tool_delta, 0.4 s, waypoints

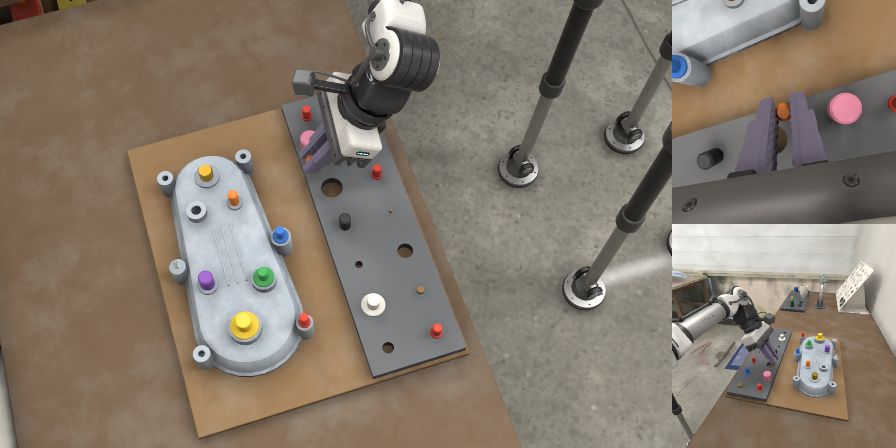R -47 1061 583, -51 85 -11, -21 0 98, 12. Base. Camera 1134, -1 91 42, 100 1 0

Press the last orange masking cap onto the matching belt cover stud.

R583456516512500482497 B500500500
